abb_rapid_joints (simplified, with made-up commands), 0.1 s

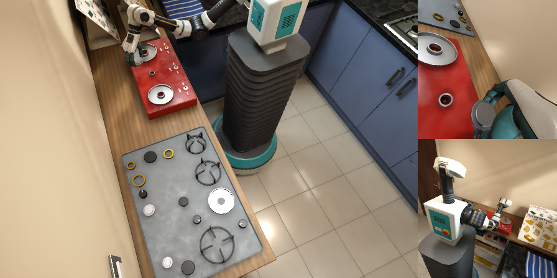R joints 41 12 83 34 -94 -33, 597 -251 1041, 0 0 -100, 78 63 0, 50, tips 15 13 124, 23 78 125, 6 77 125, -10 43 56, -22 42 51. Torso joints 442. Base. Camera 683 801 1975, -21 -44 -87, -90 43 0
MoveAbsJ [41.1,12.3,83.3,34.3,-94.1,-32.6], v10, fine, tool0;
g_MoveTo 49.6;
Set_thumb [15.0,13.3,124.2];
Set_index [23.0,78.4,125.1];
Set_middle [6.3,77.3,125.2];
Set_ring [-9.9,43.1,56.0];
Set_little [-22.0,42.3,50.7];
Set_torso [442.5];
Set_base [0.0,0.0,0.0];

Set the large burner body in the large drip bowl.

MoveAbsJ [41.3,12.0,83.1,33.9,-94.1,-32.7], v300, fine, tool0;
g_MoveTo 35.1;
Set_thumb [15.8,31.7,121.4];
Set_index [21.9,68.0,123.5];
Set_middle [6.2,69.8,123.5];
Set_ring [-10.0,43.3,55.9];
Set_little [-21.7,42.3,50.7];
Set_base [-8.8,-20.7,-2.9];
